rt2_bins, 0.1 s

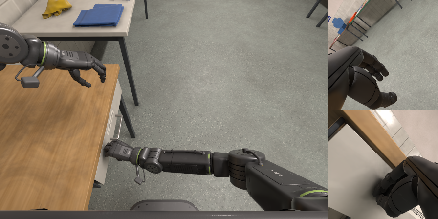R 336 226 723, 19 74 -64, 15 62 77, 0, tips 11 33 100, 18 36 103, 3 38 103, -10 42 102, -23 44 92. L 465 209 991, 14 -9 -99, -43 89 -14, 30, tips 12 -18 105, 17 -60 105, 3 -61 106, -10 -61 102, -23 -62 92. Base. Head 0 55. Camera 125 0 1334, 57 0 -82, 0 -100 0

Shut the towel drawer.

0 128 123 128 128 128 128 252 128 128 128 128 128 128 128 128 128 128 128 128 128 128 128 128 128 128 128 128 128 162 128 128 128 128 128 128 128 128 128 128 128 128 128 128 128 128 128 128 128 128
